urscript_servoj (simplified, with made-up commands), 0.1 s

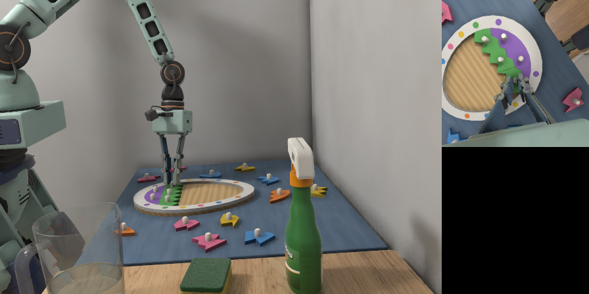R joints -38 47 -22 119 18 25 117, 397 79 44, -7 -19 -98, -93 37 0, 14. Torso joints 386. Base. Camera 542 -1088 373, -1 98 -21, 100 -1 -6
servoj([-0.6628, 0.8217, -0.3857, 2.0758, 0.3058, 0.4432, 2.0339])
rq_move(229)
set_torso([0.386])
set_base([0.000, 0.000, 0.0000])

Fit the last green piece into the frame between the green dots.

servoj([-0.6612, 0.8233, -0.3850, 2.0737, 0.3056, 0.4462, 2.0332])
rq_move(209)
set_base([0.000, 0.000, -0.0001])
